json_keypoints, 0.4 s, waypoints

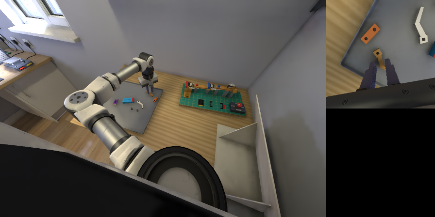R 722 277 37, 0 0 -100, -74 67 1, 21. Base. Head 18 54. Camera 239 23 572, 56 18 -81, 31 -95 0
{"arm": {"points": [722.9, 276.9, 156.9, 737.5, 263.7, 36.8, 707.1, 291.0, 37.0]}, "base": [0.0, 0.0, 0.000], "head": [0.319, 0.943]}

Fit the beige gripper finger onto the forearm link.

{"arm": {"points": [723.0, 276.6, 138.9, 737.6, 263.4, 18.8, 707.3, 290.7, 19.0]}}
